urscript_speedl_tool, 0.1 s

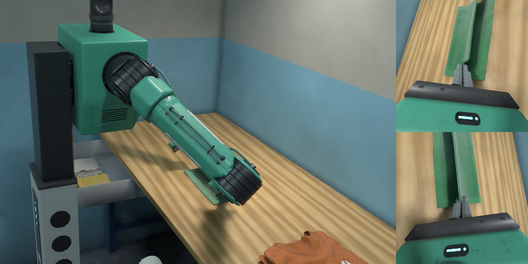R 157 839 1521, 15 73 67, 74 -53 41, 3. L 40 830 1765, 65 67 -36, -76 53 -39, 3. Base. Camera 1696, 2 37 93, 100 -6 0

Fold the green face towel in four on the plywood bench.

speedl(in_tool([0.000, -0.055, 0.002, -0.10, 0.00, -0.07]), a=5) # right
rq_move(255) # right
speedl(in_tool([-0.007, 0.059, 0.006, 0.13, 0.00, 0.11]), a=5) # left
rq_move(254) # left
set_base([0.000, 0.000, 0.00])
